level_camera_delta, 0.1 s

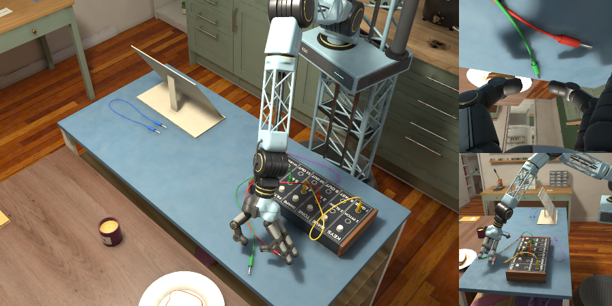R 69 1267 866, -17 86 -47, 90 -6 -44, 40, tips 0 -33 158, 30 124 157, 0 31 160, -30 125 157. Base. Camera 1325, 0 70 71, 100 0 0

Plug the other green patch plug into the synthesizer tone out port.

R500507500500500500501t500500500i500500500m500501500r500500500 B500500500
